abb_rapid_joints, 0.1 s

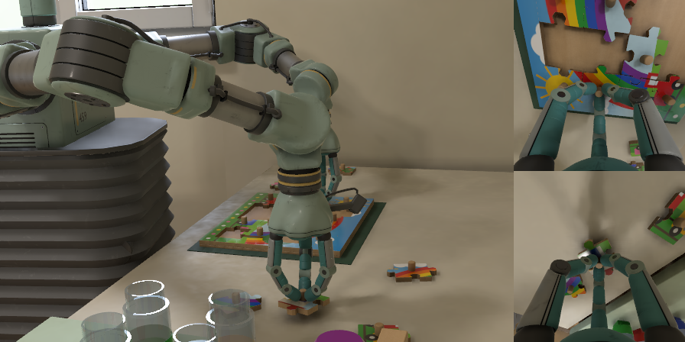R joints 104 47 -124 90 -102 78 -72, 529 -334 36, 0 0 -100, -4 -100 0, 7, tips 0 -11 146, 9 5 146, -11 5 146. L joints 94 35 -110 94 -106 78 -121, 530 168 29, 1 -12 -99, -91 -41 4, 10, tips 0 12 146, 12 -6 146, -11 -6 146. Torso joints 251. Base. Camera 600 -1228 439, -14 96 -24, 99 13 -5
T_ROB_R: MoveAbsJ [104.0,47.2,-124.4,90.1,-102.0,77.9,-71.8], vmax, fine, tool0;
T_ROB_R: g_MoveTo 6.8;
T_ROB_R: Set_thumb [0.0,-11.4,146.2];
T_ROB_R: Set_index [9.2,5.1,146.4];
T_ROB_R: Set_middle [-11.0,5.5,146.4];
T_ROB_L: MoveAbsJ [94.4,35.4,-110.0,93.9,-106.3,77.8,-121.4], vmax, fine, tool0;
T_ROB_L: g_MoveTo 10.0;
T_ROB_L: Set_thumb [0.0,12.3,146.3];
T_ROB_L: Set_index [12.0,-6.5,146.1];
T_ROB_L: Set_middle [-11.4,-6.2,146.0];
Set_torso [251.1];
Set_base [0.0,0.0,0.0];

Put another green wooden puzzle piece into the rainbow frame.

T_ROB_R: MoveAbsJ [106.9,43.9,-123.6,95.3,-101.9,79.7,-76.7], vmax, fine, tool0;
T_ROB_R: g_MoveTo 0.0;
T_ROB_R: Set_thumb [0.0,-3.6,142.4];
T_ROB_R: Set_index [-1.3,-1.4,140.2];
T_ROB_R: Set_middle [-0.2,0.5,140.6];
T_ROB_L: MoveAbsJ [94.4,35.4,-110.0,93.8,-106.3,77.8,-121.5], vmax, fine, tool0;
T_ROB_L: g_MoveTo 17.2;
T_ROB_L: Set_thumb [0.0,16.3,146.3];
T_ROB_L: Set_index [14.3,-8.2,146.2];
T_ROB_L: Set_middle [-15.4,-9.2,146.0];
Set_base [0.1,0.2,0.0];
